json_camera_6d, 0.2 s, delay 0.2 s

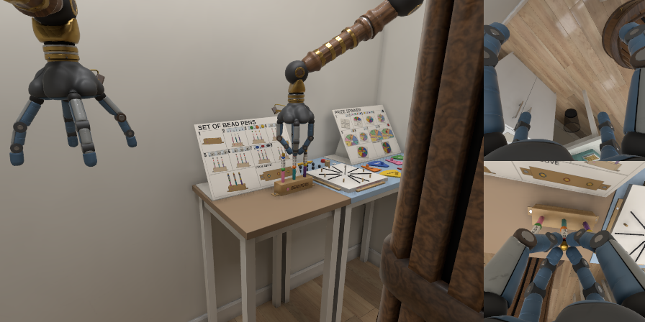R 202 -41 1048, 3 96 29, 99 0 -13, 15, tips 0 -17 179, 17 0 179, 0 17 179, -17 0 179. L -356 -28 604, 3 96 28, 79 -19 59, 195, tips 0 110 179, 110 0 179, 0 -110 179, -110 0 179. Base. Camera 1225, -2 -96 -28
{"right": {"position": [0.202, -0.041, 1.048], "rotation": [0.121, -0.290, 0.949, 0.992, 0.004, -0.125], "gripper": 0.015, "thumb": [0.000, -0.017, 0.179], "index": [0.017, 0.000, 0.179], "middle": [0.000, 0.017, 0.179], "ring": [-0.017, 0.000, 0.179]}, "left": {"position": [-0.356, -0.028, 0.604], "rotation": [-0.617, -0.205, 0.760, 0.787, -0.192, 0.586], "gripper": 0.195, "thumb": [0.000, 0.110, 0.179], "index": [0.110, 0.000, 0.179], "middle": [0.000, -0.110, 0.179], "ring": [-0.110, 0.000, 0.179]}, "base": [0.000, 0.000, 0.000]}

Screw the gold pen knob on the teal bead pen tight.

{"right": {"position": [0.203, -0.041, 1.047], "rotation": [0.122, -0.284, 0.951, 0.992, 0.003, -0.126], "gripper": 0.000, "thumb": [0.000, -0.012, 0.179], "index": [0.012, 0.000, 0.178], "middle": [0.000, 0.011, 0.179], "ring": [-0.014, 0.000, 0.179]}, "left": {"position": [-0.355, -0.028, 0.604], "rotation": [-0.617, -0.205, 0.760, 0.787, -0.192, 0.587], "gripper": 0.195, "thumb": [0.000, 0.110, 0.179], "index": [0.110, 0.000, 0.179], "middle": [0.000, -0.110, 0.179], "ring": [-0.110, 0.000, 0.179]}, "base": [0.000, 0.000, 0.000]}
